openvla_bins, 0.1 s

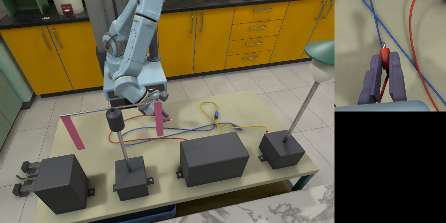R -12 25 786, 68 63 37, -22 66 -72, 12. Base. Camera 631, -3 -73 -68

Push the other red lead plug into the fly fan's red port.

121 131 122 129 139 137 1 128 128 128
